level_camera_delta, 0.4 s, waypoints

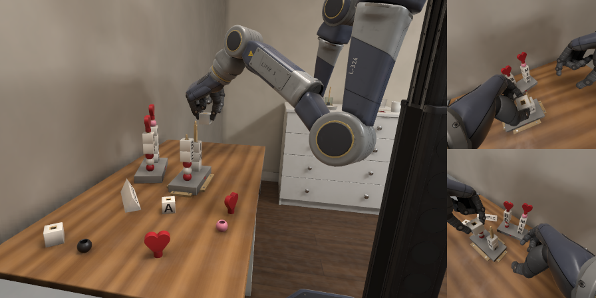R -42 125 906, 5 91 -41, -99 0 -12, 27, tips 15 18 124, 15 76 125, 6 43 74, -10 41 66, -22 39 60. L -50 123 761, 7 91 40, 98 0 -19, 14, tips 15 -26 124, 15 -66 126, 6 -45 63, -10 -42 56, -22 -41 51. Base. Camera 321, 1 28 96, 100 -2 0

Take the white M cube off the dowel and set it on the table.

R466531397501534499501t500499500i500500500m500501500r500500499l501500500 L567626443500500500486t501486497i502514496m500500500r500500500l501500501 B500500500
